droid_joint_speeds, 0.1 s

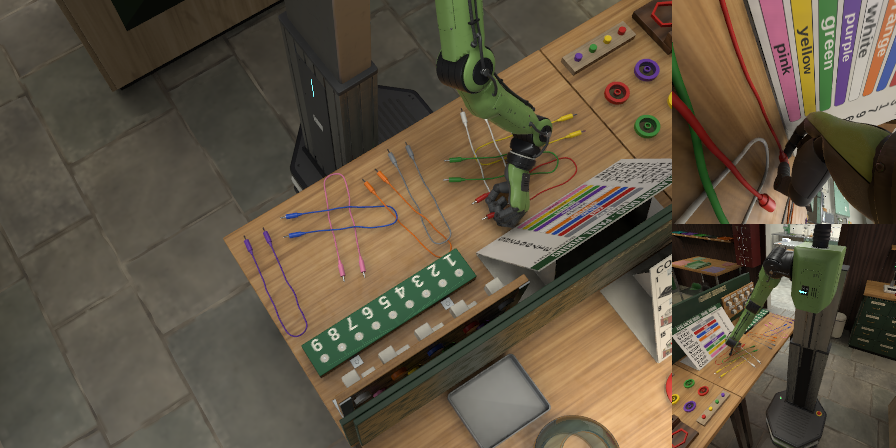R joints -21 32 51 -78 82, -29 -537 829, -72 14 -67, -19 -98 0, 0, tips 18 36 106, 19 58 108, 6 43 68, -10 40 60. Torso joints 938. Base. Camera -613 -943 2512, 16 33 -93, 83 -56 -6

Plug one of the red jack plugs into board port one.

[-0.41, 0.17, 0.81, -0.54, 0.11, 1.00, -0.010, -0.040, 0.031, -0.010, 0.039, 0.031, 0.000, 0.000, 0.000, 0.000, 0.000, -0.010, 0.000, 0.000, 0.000, 0.00]
